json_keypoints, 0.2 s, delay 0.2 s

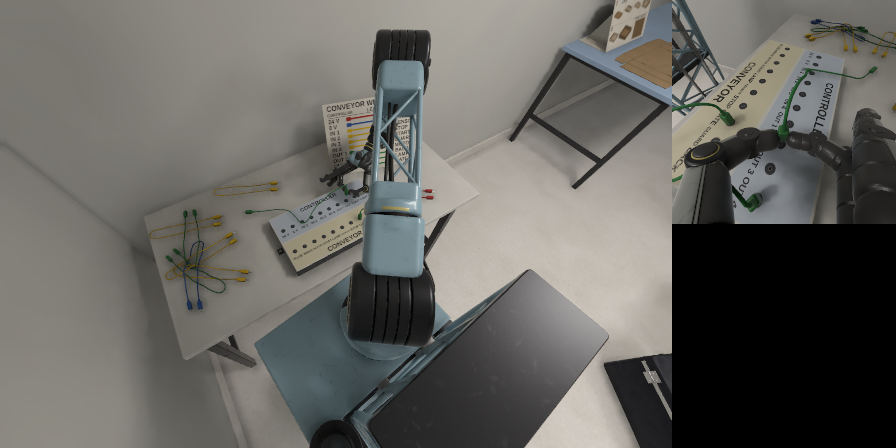R 529 -293 92, -21 78 -59, 97 25 0, 6, tips 0 -17 157, 30 102 174, 0 13 159, -30 94 176. Base. Head -37 58. Camera -5 161 971, 43 -32 -85, -60 -80 0
{"arm": {"points": [554.0, -386.2, 163.1, 516.6, -295.9, 92.2, 542.2, -289.3, 92.1], "thumb": [0.0, -16.8, 157.2], "index": [30.3, 102.3, 173.8], "middle": [0.0, 13.0, 159.1], "ring": [-30.3, 93.6, 176.4]}, "base": [0.0, 0.0, 0.000], "head": [-0.646, 1.009]}

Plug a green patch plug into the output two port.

{"arm": {"points": [554.1, -386.2, 163.2, 519.9, -295.2, 92.2, 539.3, -290.2, 92.1], "thumb": [0.0, -10.8, 154.2], "index": [30.3, 106.5, 170.7], "middle": [0.0, 2.9, 154.1], "ring": [-30.3, 93.8, 176.7]}, "base": [0.1, 0.0, 0.000]}
